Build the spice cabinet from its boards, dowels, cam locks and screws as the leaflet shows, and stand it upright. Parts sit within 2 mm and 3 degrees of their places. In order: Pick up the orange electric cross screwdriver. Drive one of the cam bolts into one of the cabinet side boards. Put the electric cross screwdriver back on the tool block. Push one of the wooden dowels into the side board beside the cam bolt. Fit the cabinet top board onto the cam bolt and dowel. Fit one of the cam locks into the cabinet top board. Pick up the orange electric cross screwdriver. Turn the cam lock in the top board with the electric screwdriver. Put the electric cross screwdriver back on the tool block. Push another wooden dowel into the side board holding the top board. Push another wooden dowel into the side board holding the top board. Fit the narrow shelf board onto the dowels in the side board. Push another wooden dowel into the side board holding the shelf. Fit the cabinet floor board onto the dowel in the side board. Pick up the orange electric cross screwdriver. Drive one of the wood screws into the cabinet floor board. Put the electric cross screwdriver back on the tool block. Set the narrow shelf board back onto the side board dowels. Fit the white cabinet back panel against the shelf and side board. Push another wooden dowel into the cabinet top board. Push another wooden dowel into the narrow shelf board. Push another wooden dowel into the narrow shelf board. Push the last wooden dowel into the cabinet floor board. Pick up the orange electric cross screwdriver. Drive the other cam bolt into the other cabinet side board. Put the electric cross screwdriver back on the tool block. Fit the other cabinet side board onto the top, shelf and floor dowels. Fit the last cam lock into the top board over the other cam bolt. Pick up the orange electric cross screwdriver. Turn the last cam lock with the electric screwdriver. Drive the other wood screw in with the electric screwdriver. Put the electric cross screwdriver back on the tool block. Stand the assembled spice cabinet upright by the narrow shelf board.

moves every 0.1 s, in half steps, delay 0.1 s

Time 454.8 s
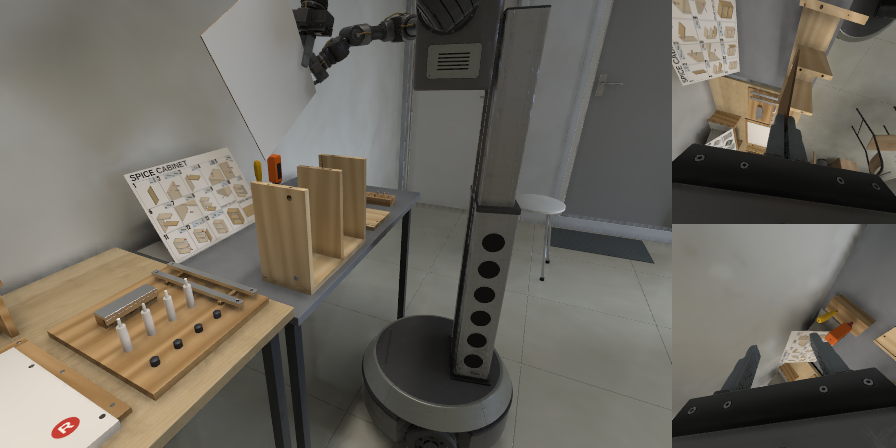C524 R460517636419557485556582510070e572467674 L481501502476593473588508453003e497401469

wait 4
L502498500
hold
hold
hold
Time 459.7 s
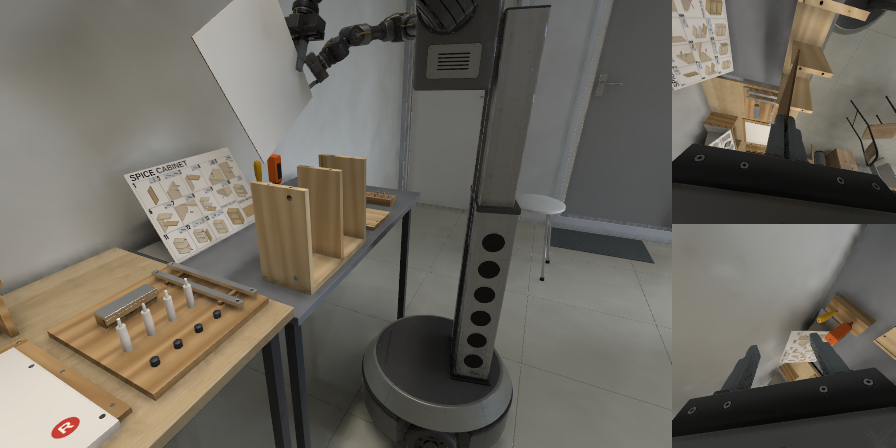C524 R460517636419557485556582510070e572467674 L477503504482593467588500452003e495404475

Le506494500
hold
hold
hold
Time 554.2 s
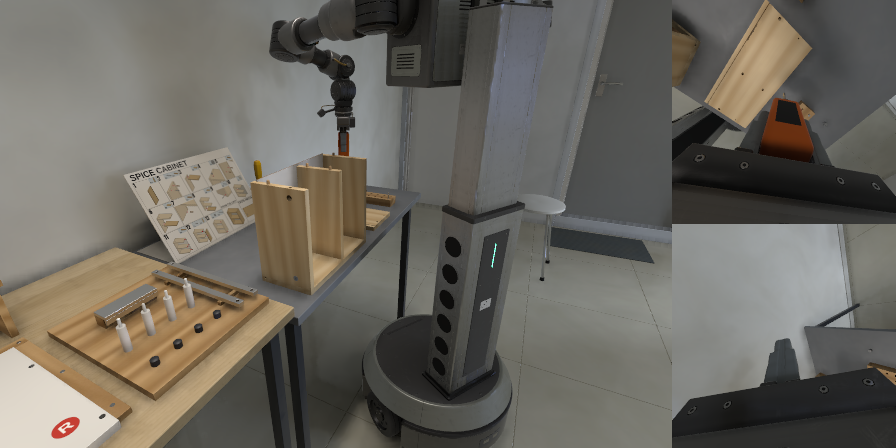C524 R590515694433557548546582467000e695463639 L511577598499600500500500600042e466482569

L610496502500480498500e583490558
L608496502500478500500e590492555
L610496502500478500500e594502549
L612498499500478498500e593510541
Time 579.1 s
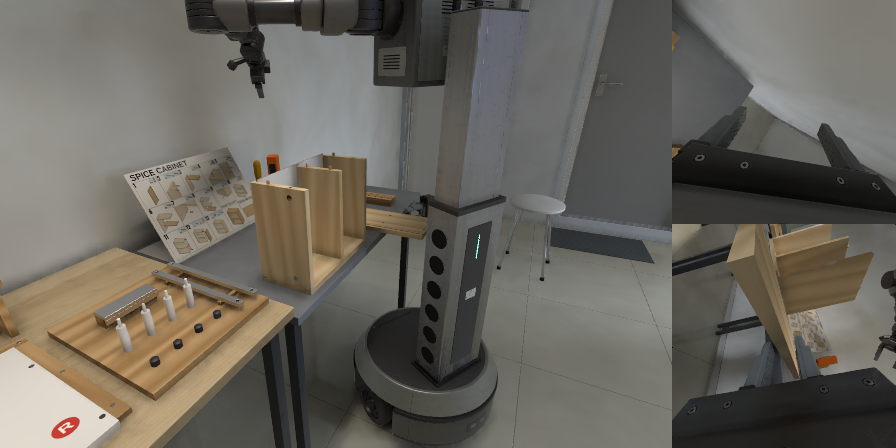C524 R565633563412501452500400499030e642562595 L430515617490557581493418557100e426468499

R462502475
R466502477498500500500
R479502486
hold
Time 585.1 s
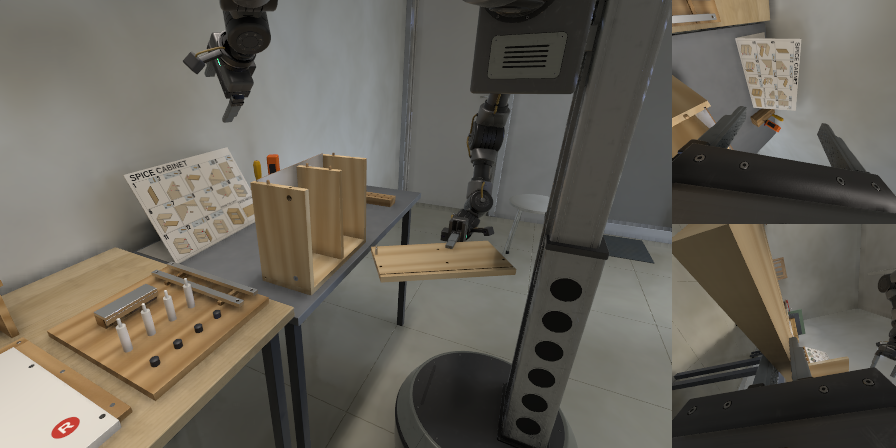C524 R579622469451500413500400500016e628559554 L439515453449557564465418545100e497467350

hold
R490470505512508525500 B500500500
R479444512526516548500
R473428516532520558500
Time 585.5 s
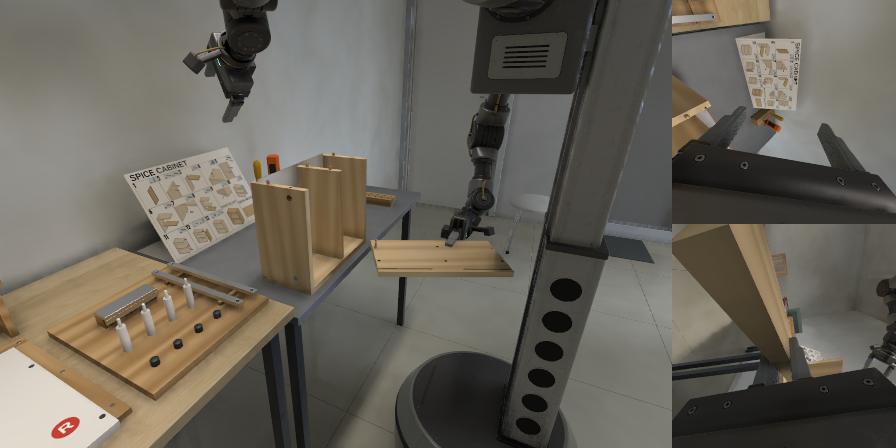C524 R577618469447501415511401492016e628559556 L439515453449557564465418545100e497467350

R473428516534520556500
R473426514536520555500e489480539
R473426514538520555500
R475426514540520553500 L500500500
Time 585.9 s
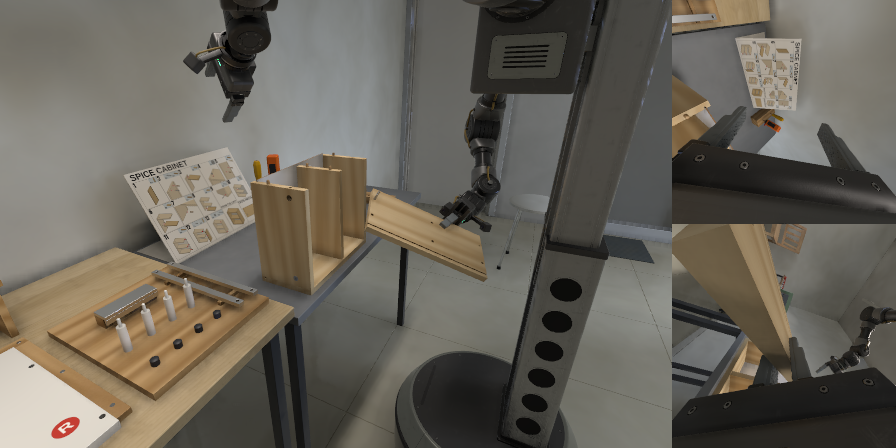C524 R572604473435501424543418462016e628555565 L439515453449557564465418545100e497467350

R475428516544520551500
R473428516546520549500
R475428516546520547500e489490517
R473426514548520547500
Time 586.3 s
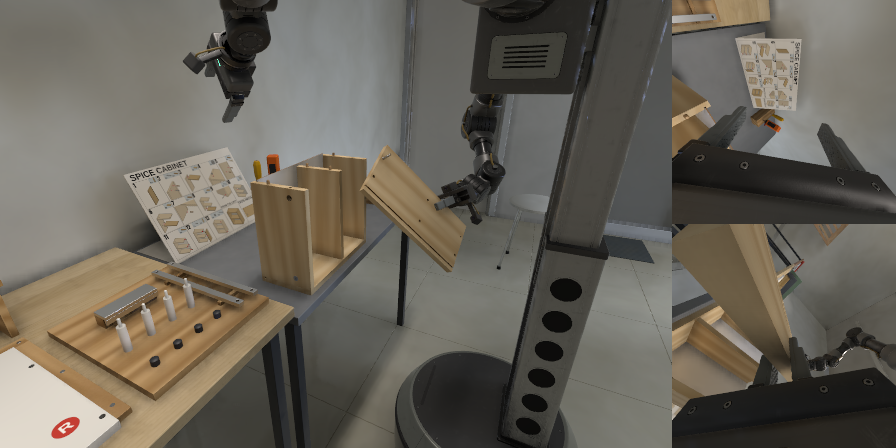C524 R566590476425501434558454433016e627552571 L439515453449557564465418545100e497467350

R473426514550522544500
R473428514551522542500
R475428514551522540500
R477428516553520538500e494502494
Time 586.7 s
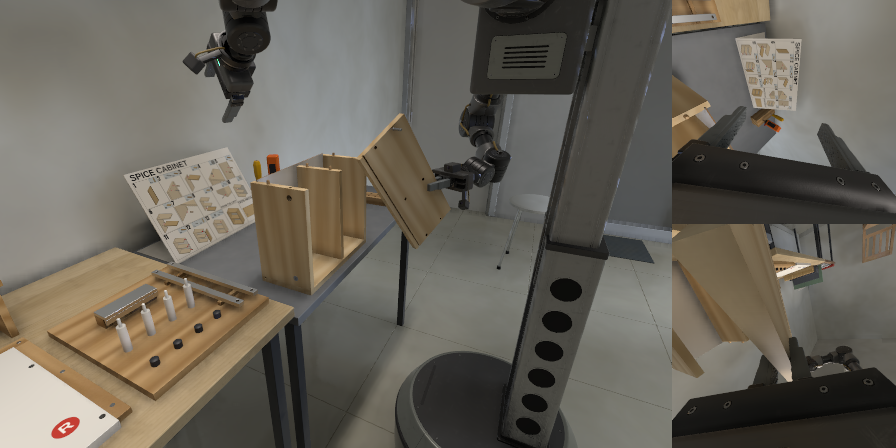C524 R561575479416501446554501416016e625550573 L439515453449557564465418545100e497467350

R477428516555520536500
R475428516557520534500
R473426514557522532500
R473428514556522530500e520518468
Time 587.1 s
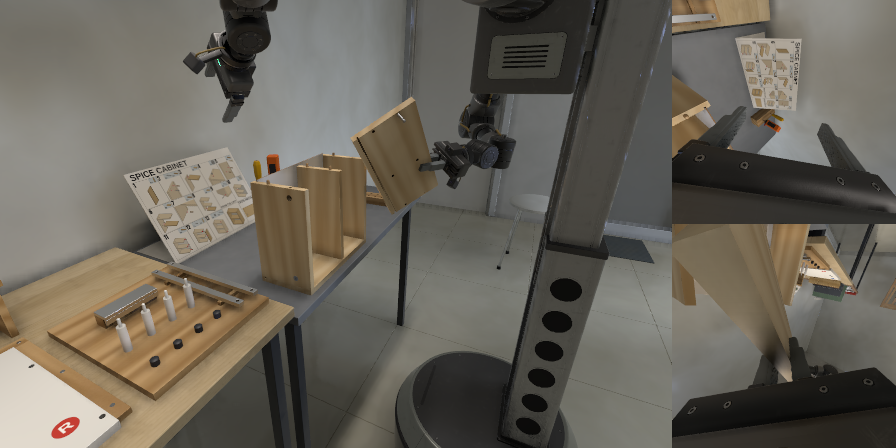C524 R555561483409502459537547420016e625551571 L439515453449557564465418545100e497467350

R471430516560522528500e519520462
R465436517560520526500e517522459
R457440517560520524500e510524453
R445458520562520521500e498522450
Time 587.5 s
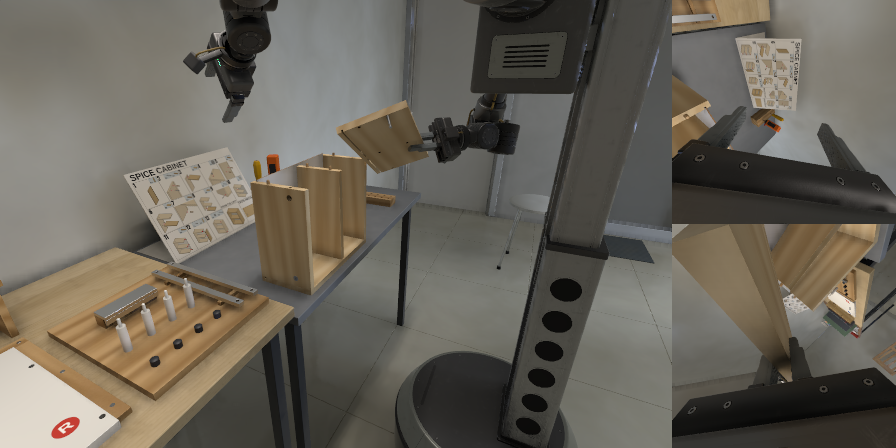C524 R548548486404502474516583446016e628555564 L439515453449557564465418545100e497467350

R437476521562520519500e494518450
R429488519563520517500e482516453
R427494520559520514500e463510461
R419496520537512509500e439498487
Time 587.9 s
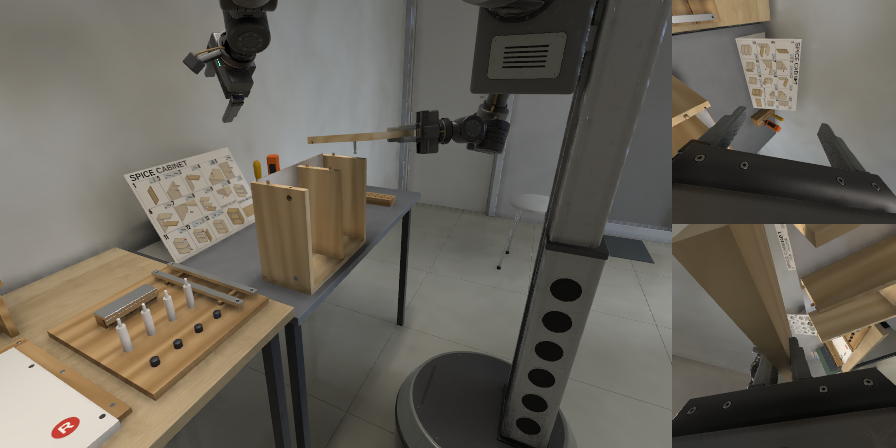C524 R535544490401501489503599488016e626559554 L439515453449557564465418545100e497467350

R407496521e425484512
R400496524e420476526
R401496522e422472524 L504504504496502498460
R403498521e425470522 L523522508479506492460
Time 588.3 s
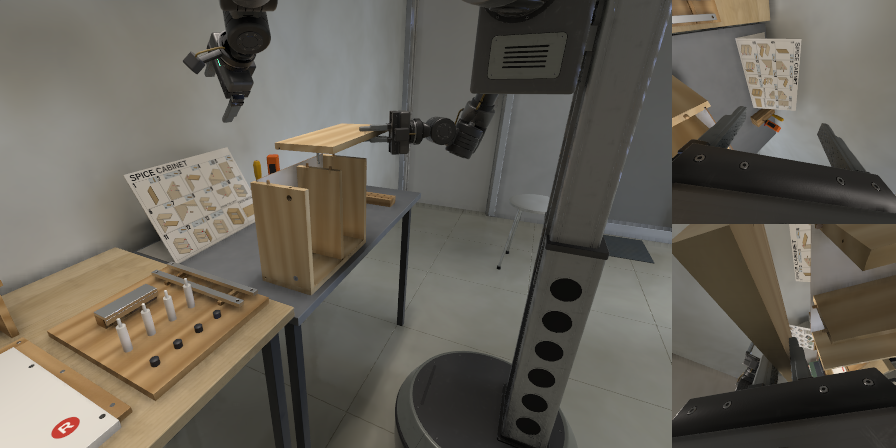C524 R516544495400501492501600499016e612557554 L439515453449558564465418545100e497467350

R411498515e433472513 L545538515461510485460
R445512486 L556548520450514480460
R483526459 L558548520448516478460
R505540460 L557548516450518476460
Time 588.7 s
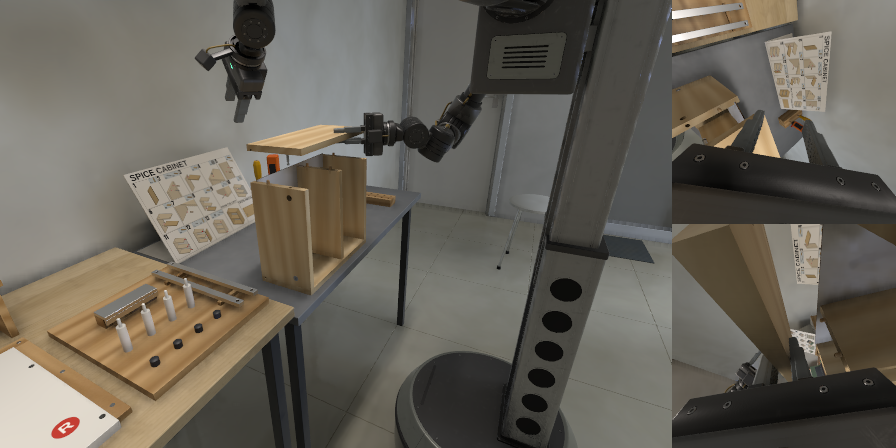C524 R501546495400501492501600499016e599553555 L447524456462578550461438568047e491462360

R507536481 L559546514450518474461
R504522498 L559546514452518474500
L560546518452520472500e471468623
R500500502 L560544518454520469500e480466630
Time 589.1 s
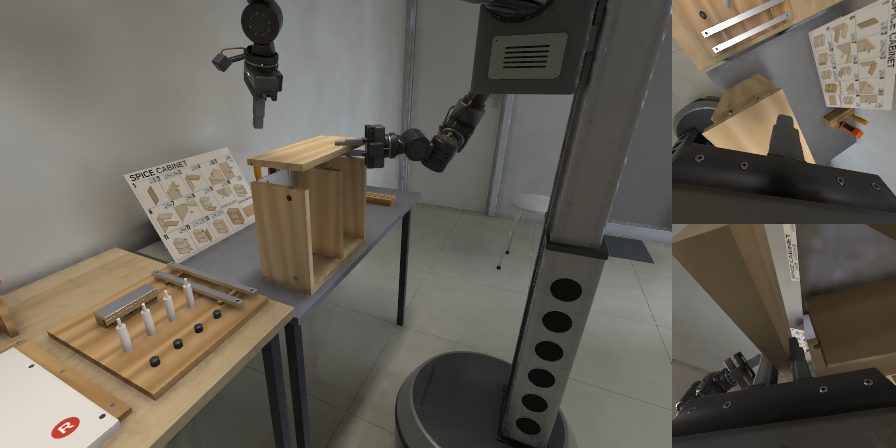C524 R501552491400501492501600499016e601555550 L459533459482596524463471589000e483456381

L555538514458520471500e490464629
L537522507472512480500e496478585
L516506501e501490534
Le500498506
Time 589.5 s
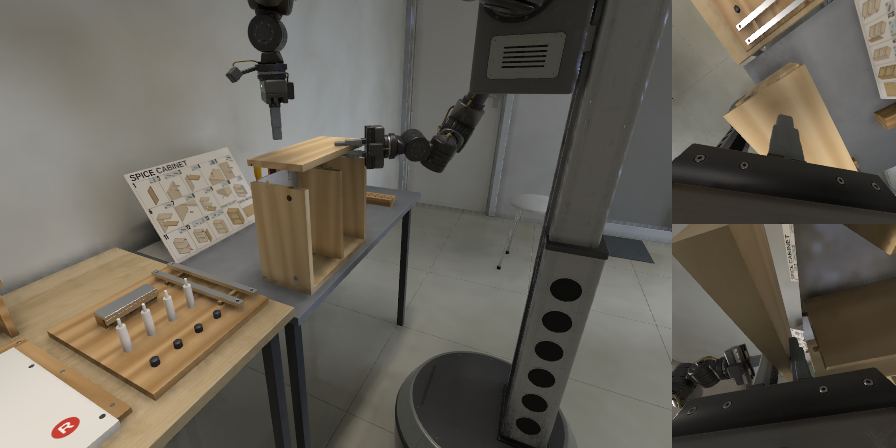C524 R501553491400501492501600499016e601555550 L468540462500600500471500596000e480450405

R502496496500500504500
hold
R500500502500500504500
R500504502
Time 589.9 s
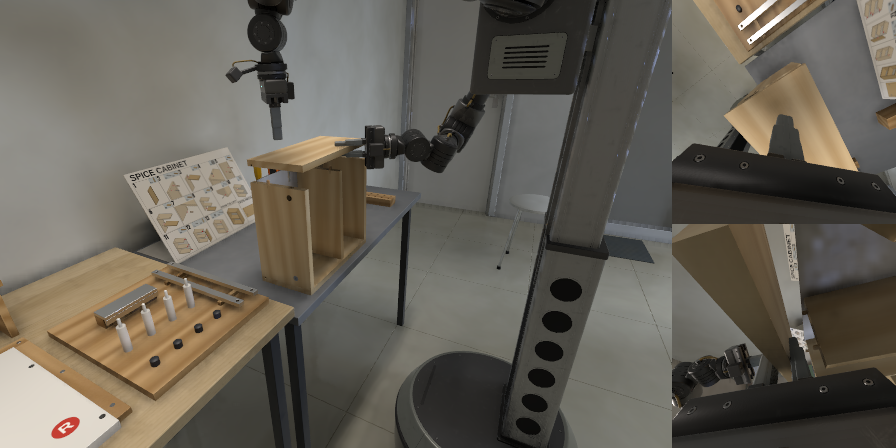C524 R501553490400500492501600499016e601555550 L468540461500600500471500596000e480449405

R502508498502500506500
R504512496
R502510496
hold
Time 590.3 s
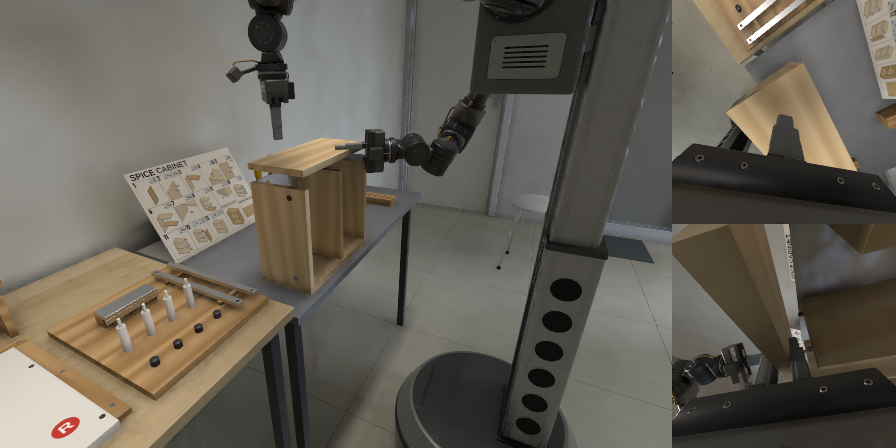C524 R501555490400499492499600501016e601555549 L468540461500600500471500596000e480449405

hold
hold
hold
hold
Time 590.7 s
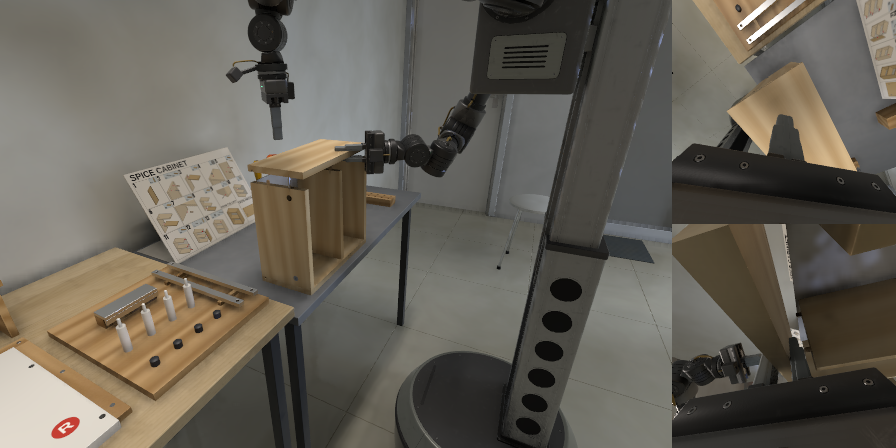C524 R501556490400500492500600501016e601556549 L468540461500600500471500596000e480449405

R504494500
hold
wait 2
R502504500
R502510498
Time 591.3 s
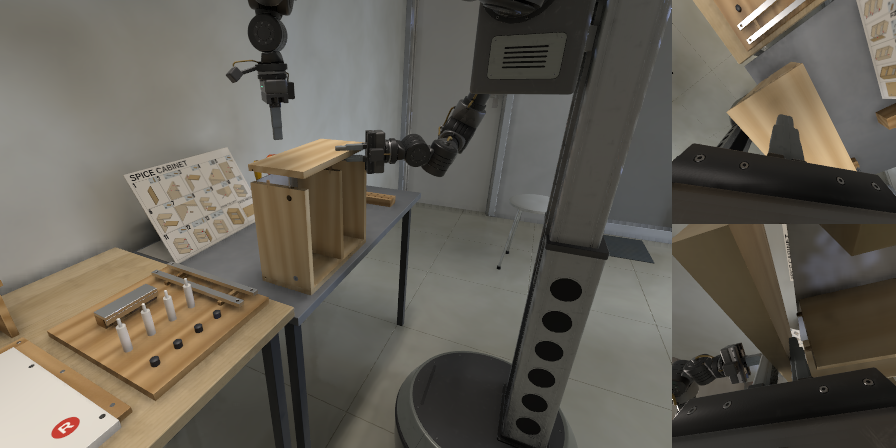C524 R502555490400500492499600501016e602556549 L468540461500600500471500596000e480449405

R502514498500500504500
R500512498
R500508498
hold
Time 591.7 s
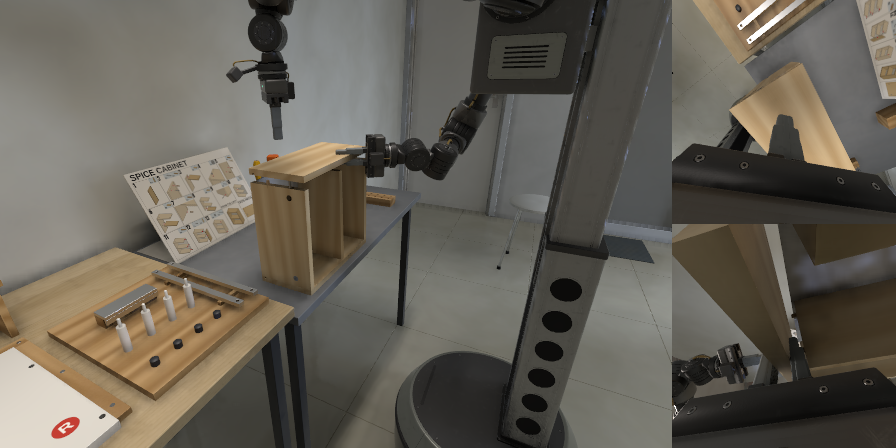C524 R502559490400499492499600501016e602556548 L468540461500600500471500596000e480449405

hold
hold
R500502500498498502500
R498506500e493494509
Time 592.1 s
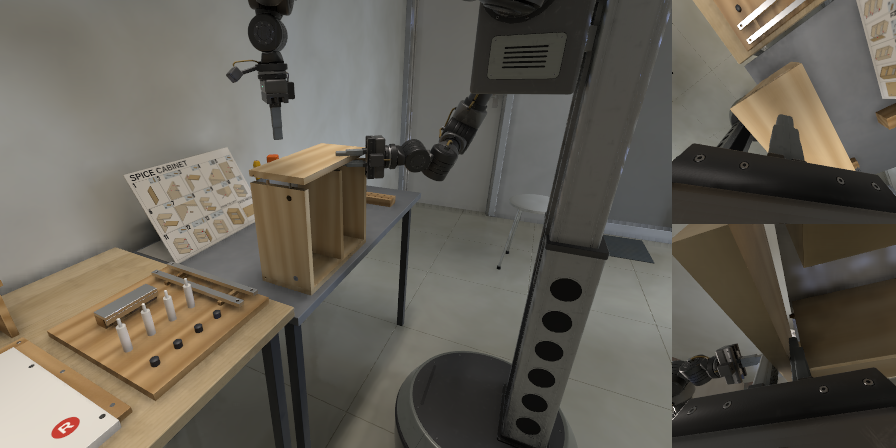C524 R502559490400499492499600501016e602556548 L468540461500600500471500596000e480449405

R498504500498498502500e493494509
Re496496504
hold
hold
R502494498
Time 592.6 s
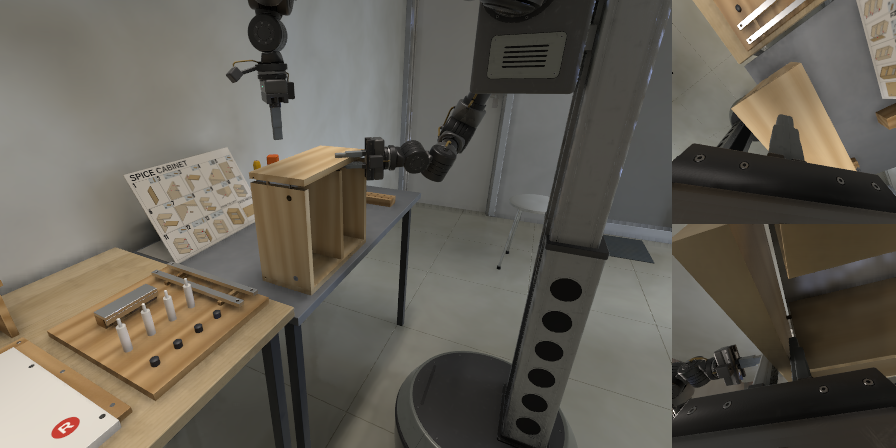C524 R501560491400500491500600500016e602555549 L468540461500600500471500596000e480449405

hold
hold
hold
R502502500 L500538500
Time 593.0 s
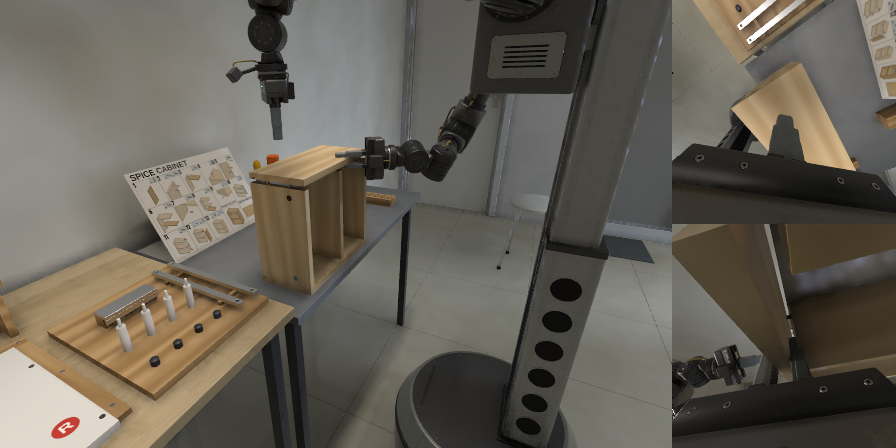C524 R501560491400500492500600500016e602555549 L468540461500600500471500596000e480449405

R502508500 L500576500
R500508498 L500592498
R500504498 L498578500
R502504498 L500552500
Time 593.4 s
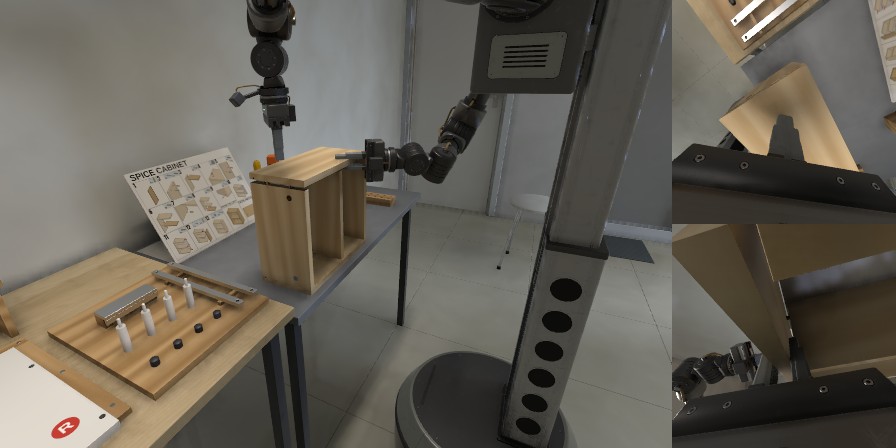C524 R501561491400499491499600500016e602556549 L468554461501600500471500596000e478457407

R502506498500500502500 L502530498
R502510498 L502518498
R502510498 L500518500
R502514498 L500522500
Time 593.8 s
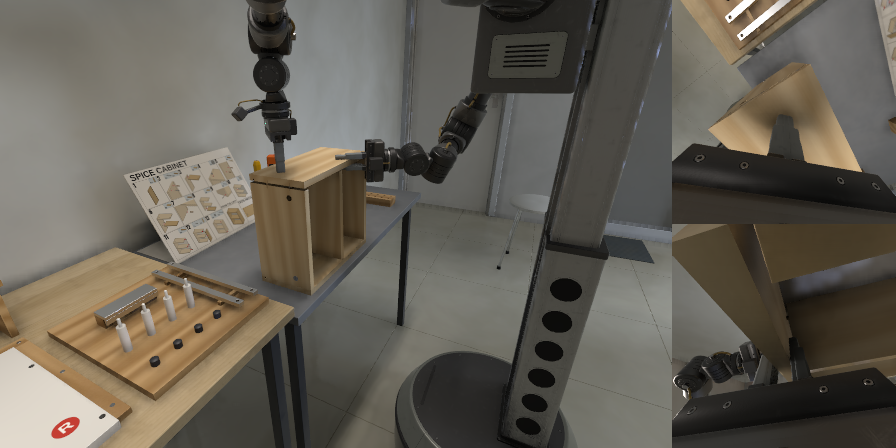C524 R501562491400499491499600500016e602556549 L468560462500600500471500596000e478463408

R502516498 L500528498
R502516498 L500534498
R502518498 L500538498
L500538498
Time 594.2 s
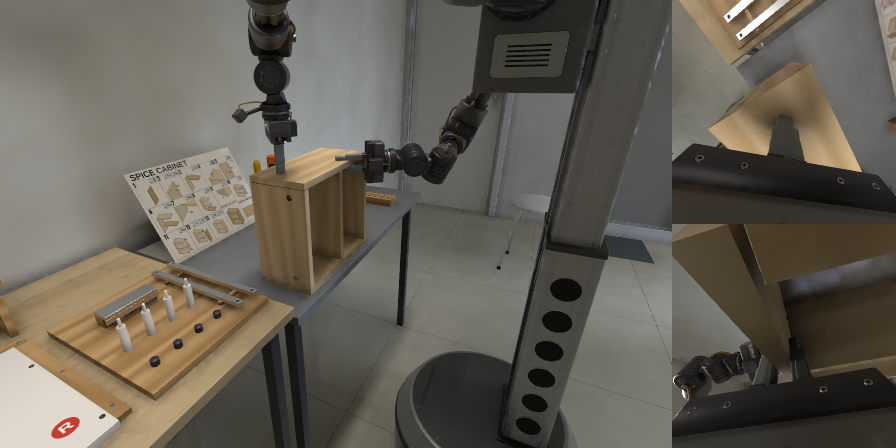C524 R501562491400500491500600501016e602555549 L468561461500600501471499596000e478464408

R502516498
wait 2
R502506498500500500520 L500498498
R502496496502500502500 L504466506e502470500
R502492498 L519458537e504464532
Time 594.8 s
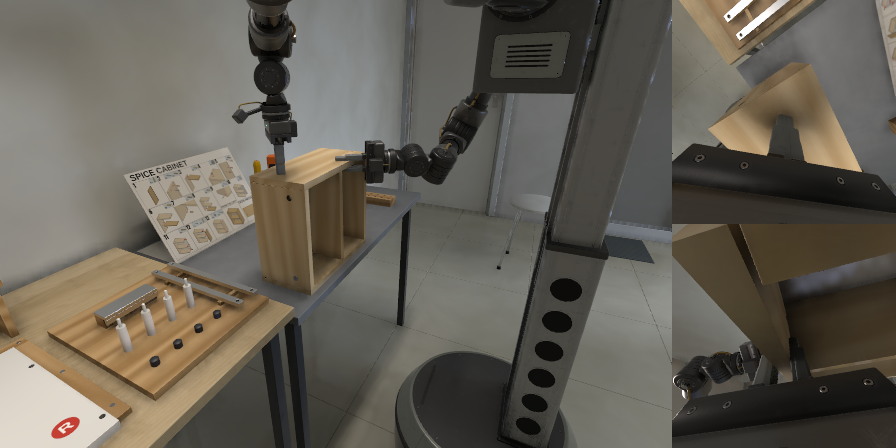C524 R501563490400500491500600501018e602556549 L469561461500600500471500596000e478464408

R510490501 L540472571e505478566
R540496505 L553492590e506500584
R569500509 L553496596
R581504510 L549500593
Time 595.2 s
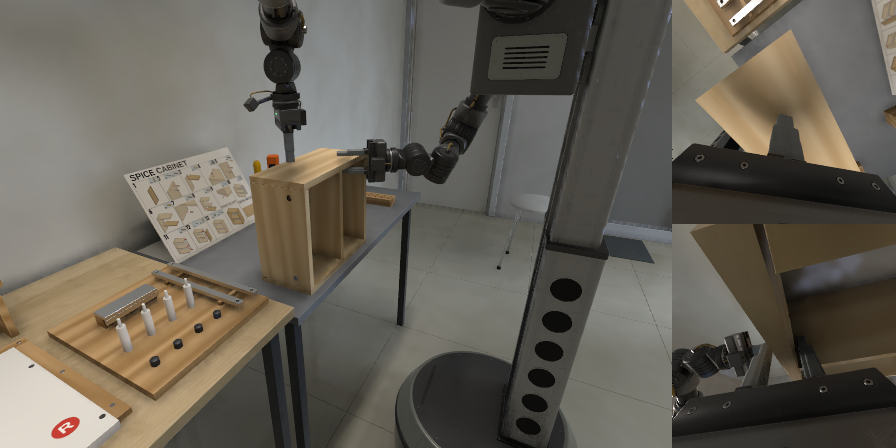C524 R504561490400499492499600502036e604557549 L475556473500600500471500596000e479460419

R583500508 L549500591
R583500506e557506516 L549500589
R579500504e553504512 L549500589
R550500504e535502507 L549500591
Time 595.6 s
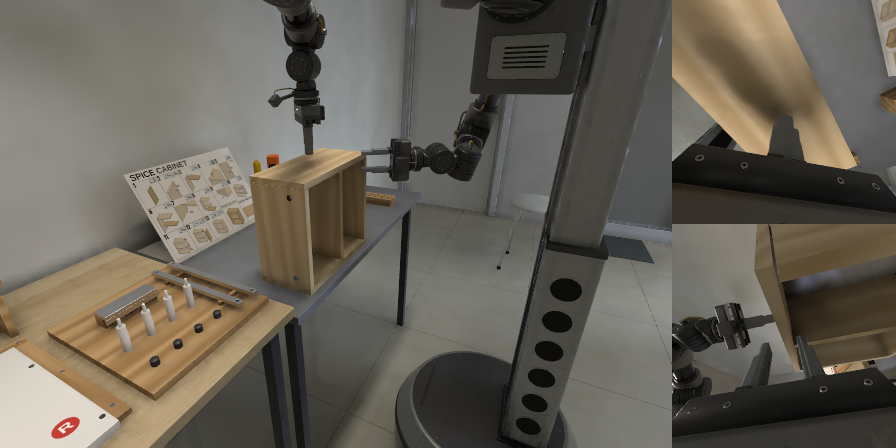C524 R521562492400499491499600502036e617559553 L485556492500600500471500596000e483461437

L549502591
L540510577
L528518558
L516520529
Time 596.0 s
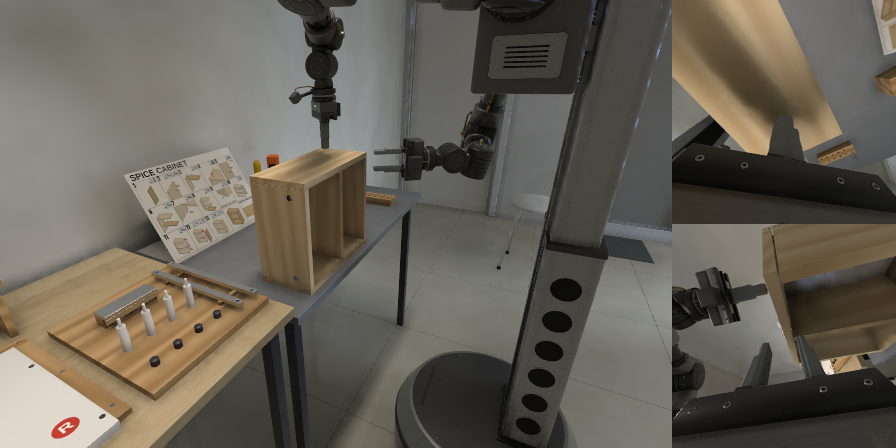C524 R528562493400499491499600501036e621559554 L495556510500600500471500596000e490463454

R500500498 L507518510
L500518500
L500520498
L500520498
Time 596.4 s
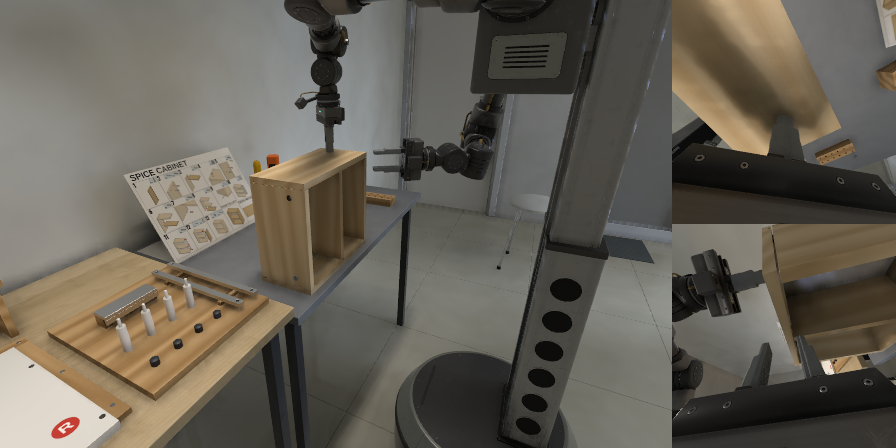C524 R528562493400499492499600502036e621559554 L497560514500600500471500596000e492467459

L500522498
L500530498
L500536498498502500500
L500536498
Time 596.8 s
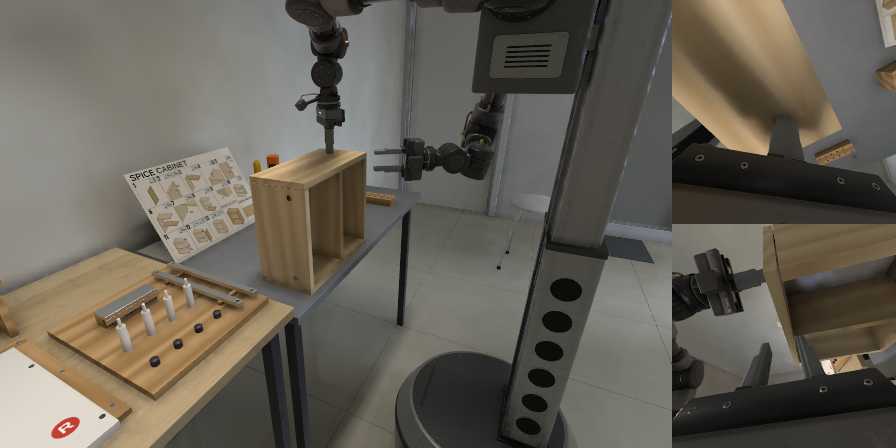C524 R528562492400499491499600502036e621559554 L497561514500600501471499596000e492468458

hold
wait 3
R492504505
R488506505
hold
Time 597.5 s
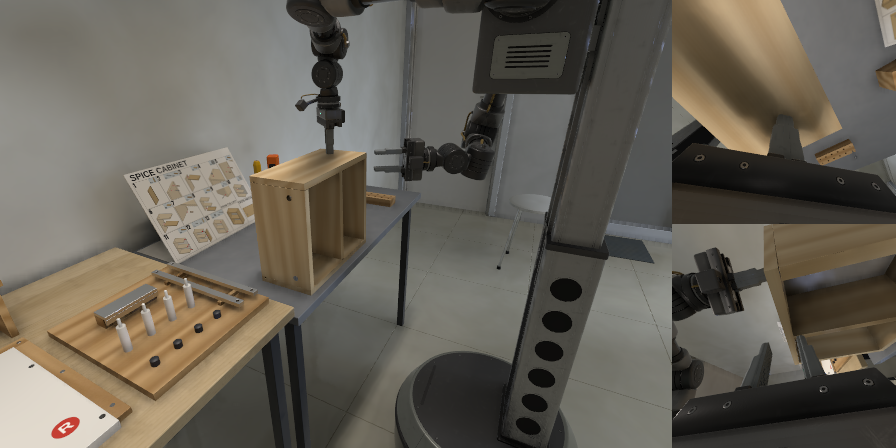C524 R528562492400499491498600502036e621559554 L497561514499600501472499596000e493468459

R492502505
hold
hold
R485474535 L500498498
R473448568 L500462498
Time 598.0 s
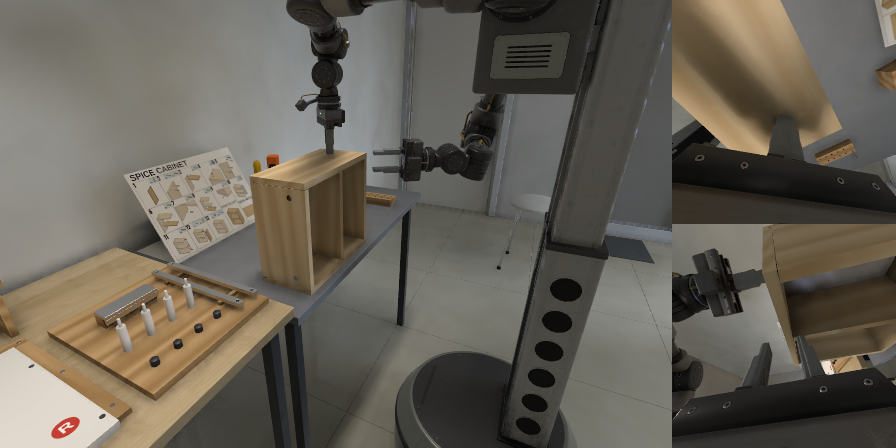C524 R527562493400499492498600502036e621559554 L497561514499600501472499596000e493468459

R466432585 L496440502e500448494
R472432580 L500442502e504444498
R476432578502498494500 L504466498
R476434578505496486500e473430594
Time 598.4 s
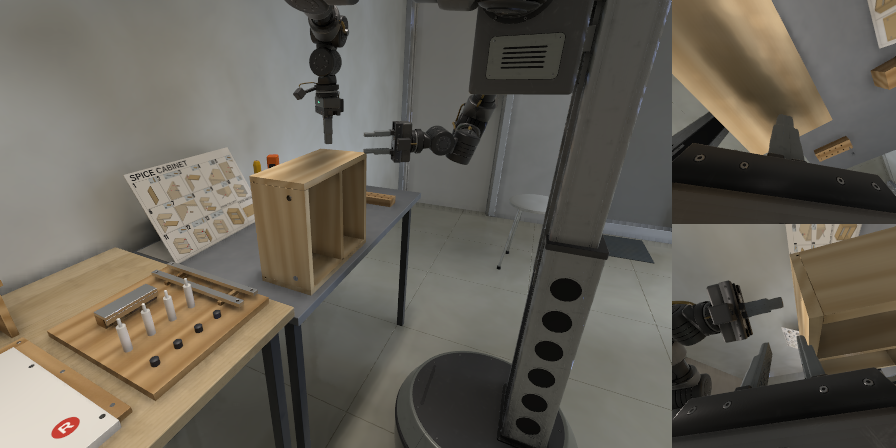C524 R521550508400499491499600501036e618552568 L496552514500600500472500596000e493460458

R472438576504492478500e466408607
R468442577506490473500e463382617
R472444574506490471500e465358621
R477444570506490473500e479340614
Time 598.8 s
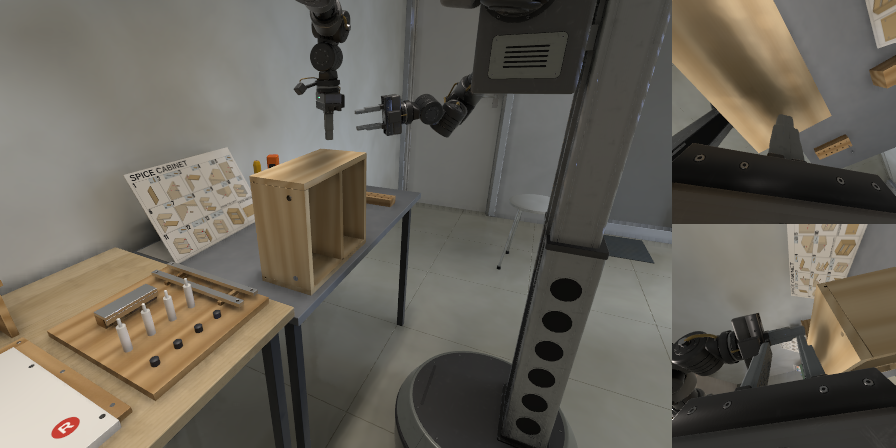C524 R516537523402513487513599505036e611534589 L497551514500600500472500596000e493458458

R481448564504490474500e493332599
R483450563504490474500e496324579
R481454566506490473500
R477450572506490471500
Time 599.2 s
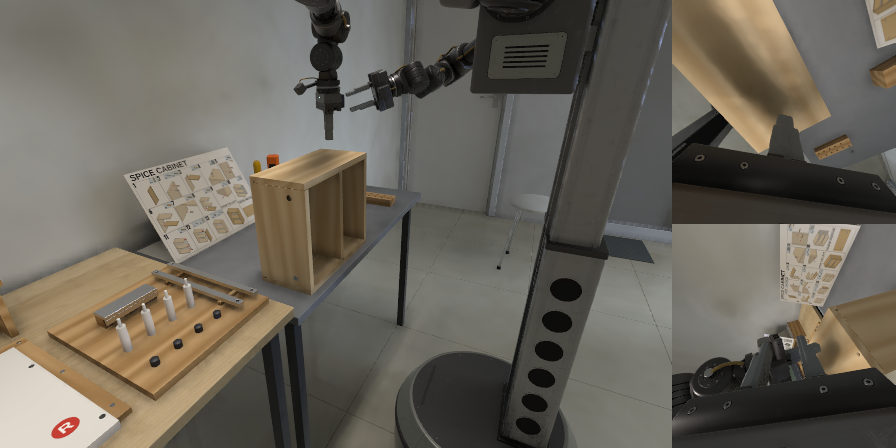C524 R511526537407531481529595510036e608502609 L497551514500600500472500596000e493458458

R476446576506490467500
R476444580505490465500
R481448570506490469500
R491468543503494482500
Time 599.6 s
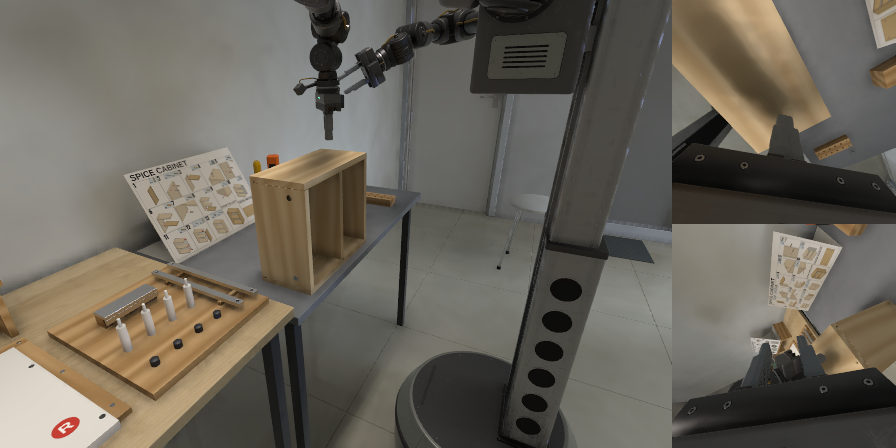C524 R506514553416549477547587516036e608470615 L497551514500600500472500596000e493458458

R499492514501498492500
R500502500 L500500500
hold
hold
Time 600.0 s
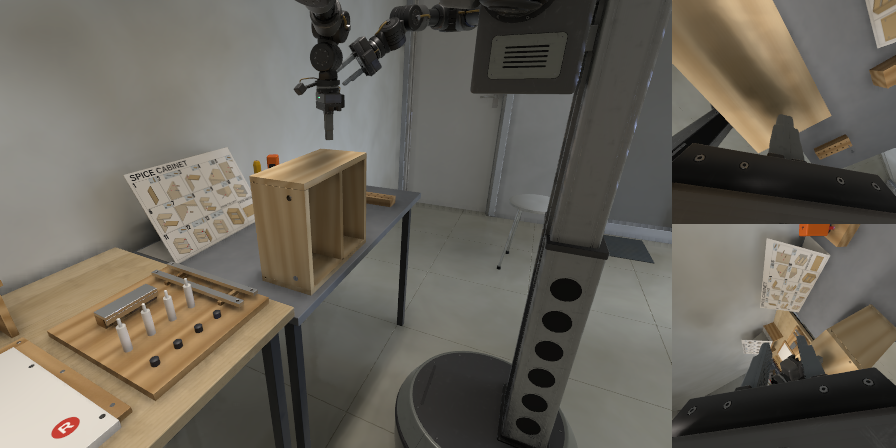C524 R505510558421557475553582519036e609463615 L497551514500600500472500596000e493458458

hold
R502500496
R506500496 L500498498
R504500496
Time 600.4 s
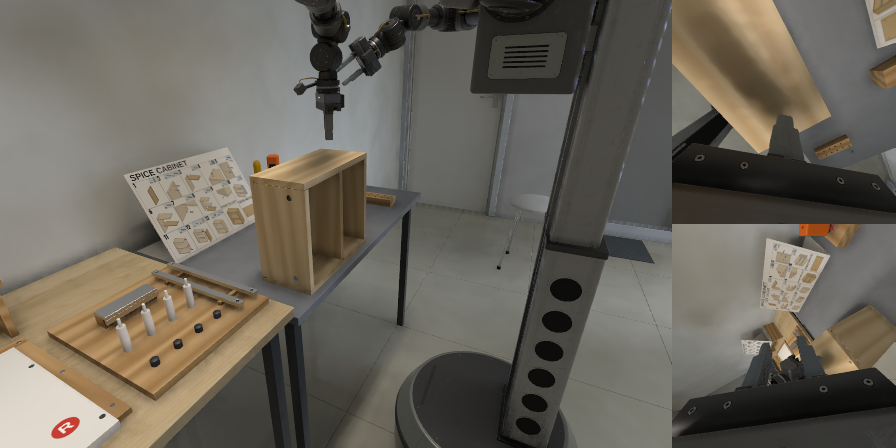C524 R505510558421557476553582519036e608463615 L497551514500600500472500596000e493458458

hold
R500500498
hold
hold
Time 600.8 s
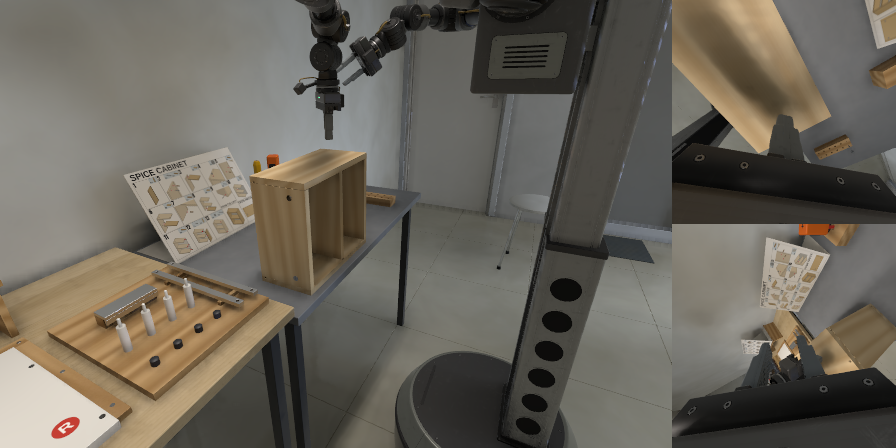C524 R506510557421557476553582519036e608463615 L497550514500600500472500596000e493458457

B501500496
B504500488
B508500478
R500500504 L500500504 B512500469
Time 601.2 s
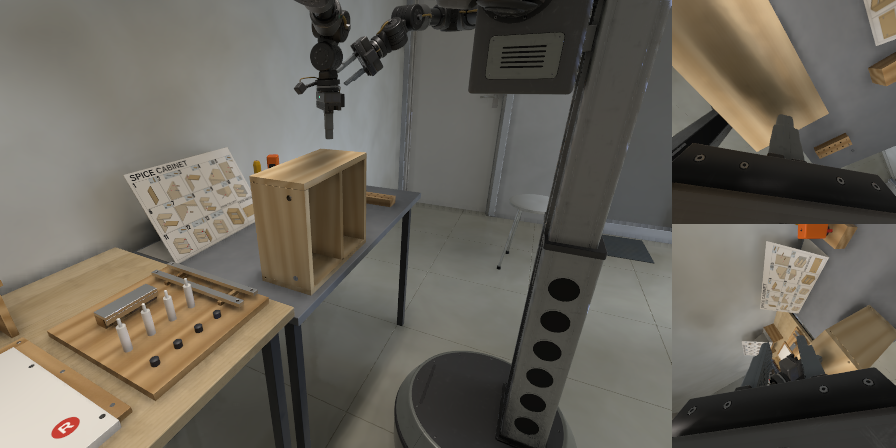C524 R507510560421557477554582518036e610463615 L497550517500600500474500597000e492458459

R500502506 L500502506 B515499460
B517499452
B520499444
B523499438
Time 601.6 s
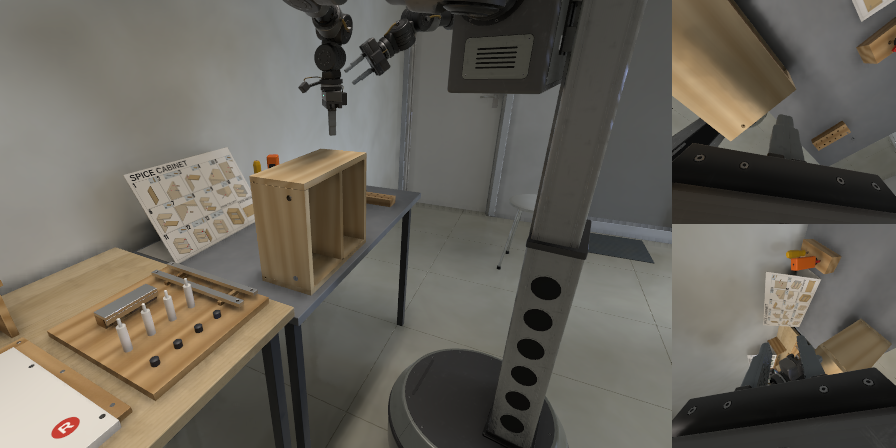C524 R515510577419557487556582511036e623463618 L500551535500600500486500599000e488458477

R502500502 B524498432
R502500502 L500500502 B526498425
B528498422
B530498420
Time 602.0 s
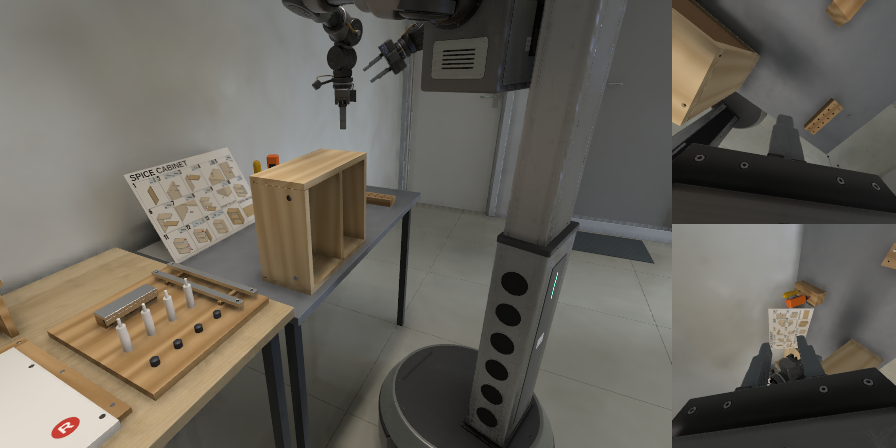C524 R533510601418557504557582499036e647463620 L510550564500600500507500600000e486458508

B530498418
B530498416
L502498498 B530497416
B530497419
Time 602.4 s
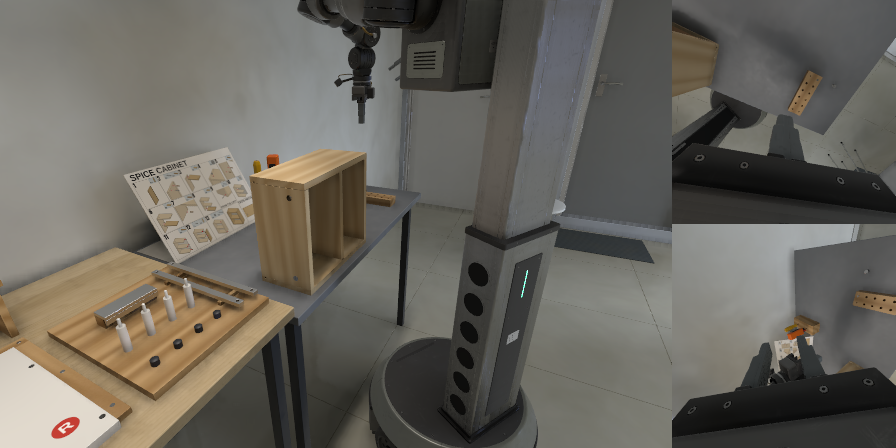C524 R560510625421557524555582485036e674463615 L528551594500600500531500595000e492458545

B529498421
B527498426
L498500498 B526498428
B524498434
